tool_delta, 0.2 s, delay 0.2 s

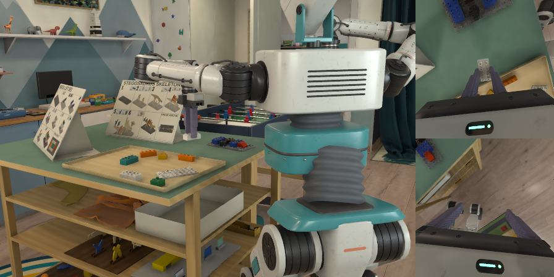R 455 161 1480, 0 100 0, 98 0 19, 128. L -72 314 1509, 0 100 -1, 57 -1 -82, 30. Base. Camera 394, 0 22 98, 100 2 0

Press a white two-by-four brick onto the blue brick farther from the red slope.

R500500500500500500500 L597467498501500482489 B500500500
